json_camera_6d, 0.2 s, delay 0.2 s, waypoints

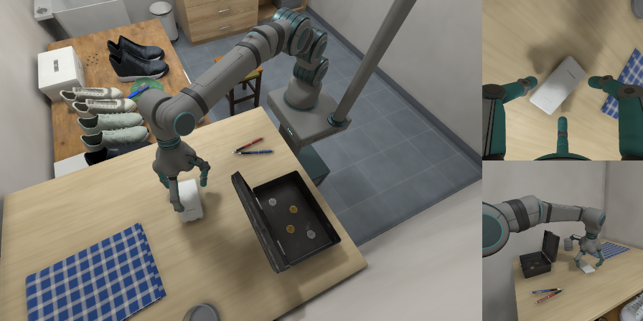R -180 95 715, 4 77 64, -85 37 -39, 110, tips 0 -64 179, 56 33 179, -56 32 179. Camera 723, 0 -50 -87
{"arm": {"position": [-0.180, 0.095, 0.715], "rotation": [0.530, 0.524, -0.666, -0.847, 0.366, -0.385], "gripper": 0.110, "thumb": [0.000, -0.064, 0.179], "index": [0.056, 0.033, 0.179], "middle": [-0.056, 0.032, 0.179]}}

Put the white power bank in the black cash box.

{"arm": {"position": [-0.182, 0.105, 0.711], "rotation": [0.361, 0.739, -0.569, -0.933, 0.282, -0.226], "gripper": 0.110, "thumb": [0.000, -0.064, 0.179], "index": [0.056, 0.033, 0.179], "middle": [-0.056, 0.032, 0.179]}}
